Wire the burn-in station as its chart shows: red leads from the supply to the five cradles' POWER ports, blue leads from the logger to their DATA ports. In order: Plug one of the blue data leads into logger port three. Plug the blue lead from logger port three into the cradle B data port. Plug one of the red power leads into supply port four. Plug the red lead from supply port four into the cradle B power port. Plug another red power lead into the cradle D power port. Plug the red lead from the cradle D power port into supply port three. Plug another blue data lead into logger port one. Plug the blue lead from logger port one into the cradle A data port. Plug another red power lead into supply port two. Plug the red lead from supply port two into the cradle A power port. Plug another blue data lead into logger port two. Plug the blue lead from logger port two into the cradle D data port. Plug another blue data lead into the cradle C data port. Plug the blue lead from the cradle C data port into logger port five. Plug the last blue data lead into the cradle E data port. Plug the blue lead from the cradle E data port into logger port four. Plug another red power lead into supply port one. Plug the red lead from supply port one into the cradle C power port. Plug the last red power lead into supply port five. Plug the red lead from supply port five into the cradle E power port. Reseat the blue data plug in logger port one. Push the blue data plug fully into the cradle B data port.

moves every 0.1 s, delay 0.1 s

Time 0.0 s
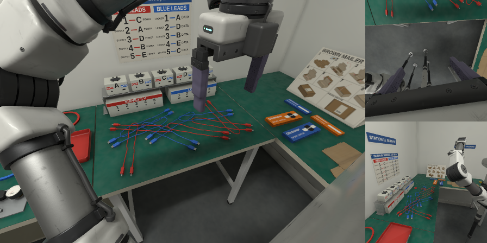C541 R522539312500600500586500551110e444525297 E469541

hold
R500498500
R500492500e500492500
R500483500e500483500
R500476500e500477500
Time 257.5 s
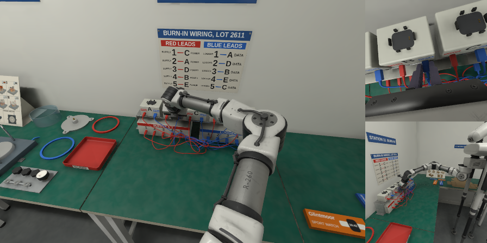C539 R496629420509584554599499485016e550566322 E507539

hold
R501501503
R501501506
R502501508
R502502510
R502502509
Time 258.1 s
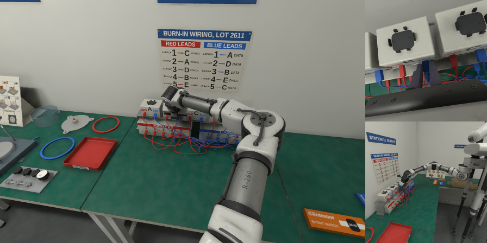C539 R497629421509584553599499485016e549566323 E507539

hold
hold
R501501504
R500501499e503494497
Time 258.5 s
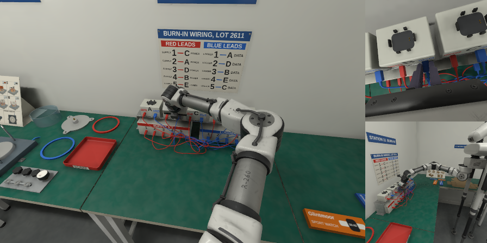C539 R496629421509585552599499485016e549566323 E507539

R500500498e502494498
Re502500499
hold
hold
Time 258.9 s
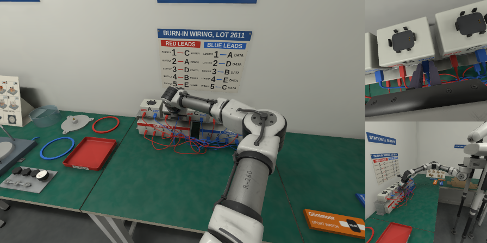C539 R496630421509584554599499485016e550565322 E507539

R500500498500500500514
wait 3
R500500498
hold
hold
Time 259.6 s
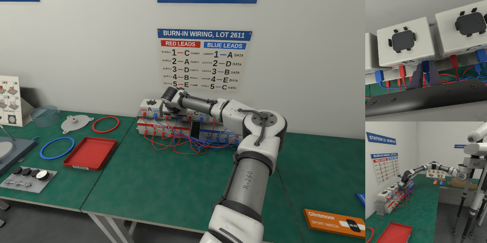C539 R496630421509584554599499485021e550566322 E507539

hold
R500499498
R498495490
R498490479
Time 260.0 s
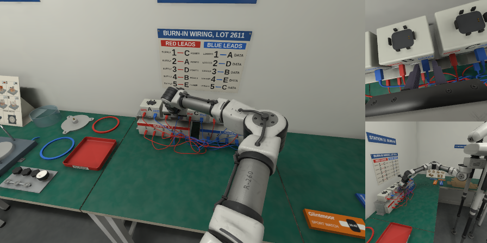C539 R496629420509584554599499485030e550565322 E507539

R500486467e516482485
R506484458e523479478
R519488456e530482471
R532494457e536487464
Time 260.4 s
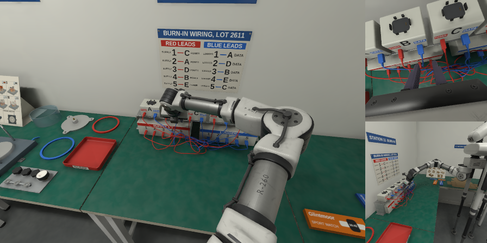C539 R497624407509584554599499485030e557559316 E507539

R540498460e537490459
R543500463e536494456
R546502465e533495454
R547502466e531496451
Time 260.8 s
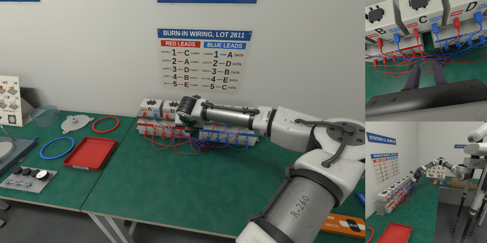C539 R514623388509584554599500485030e572555299 E507539

R547503467e528499450
R547504467e525501448
R548504468e521500446
R548504468e516499446
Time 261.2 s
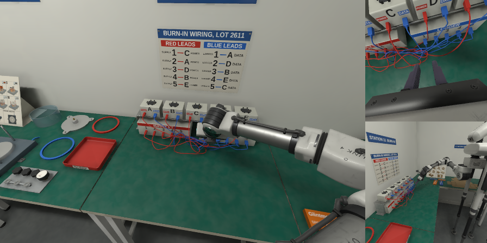C539 R534624374508584554599500485030e584554278 E507539

R548504469e513500446
R548504469e509501446
R547505469e506502446
R547505469e502502448
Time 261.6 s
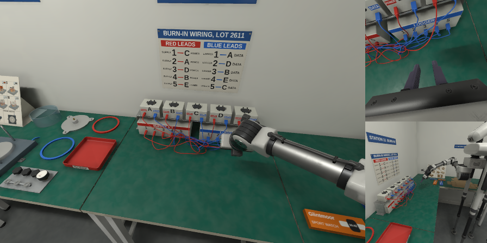C539 R554626361508584554599500485030e590554255 E507539

R545504470e499502453
R542503473e497501458
R533503479e497502468
R522502486e497501480
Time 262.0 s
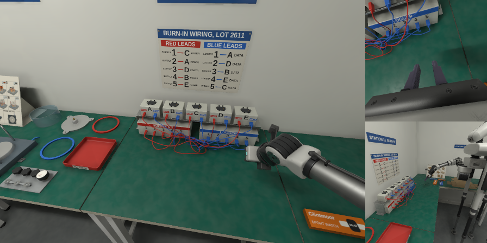C539 R572627349508584554599500485030e590555234 E507539

R511501493
hold
hold
hold
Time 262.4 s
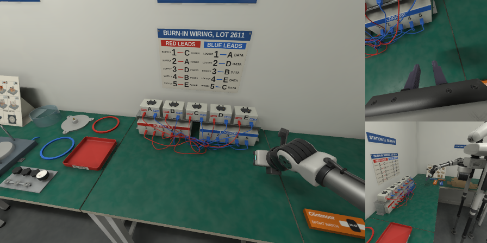C539 R576627346508584554599500485030e589555229 E507539

hold
hold
hold
hold
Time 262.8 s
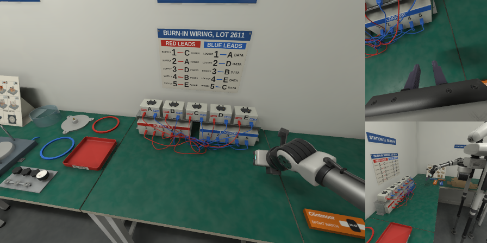C539 R576627346508584553599500485030e589555229 E507539

hold
hold
hold
hold
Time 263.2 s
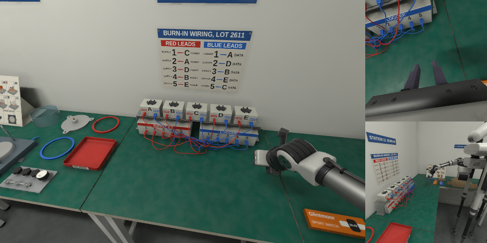C539 R576627346508584553599500485030e589555229 E507539

done
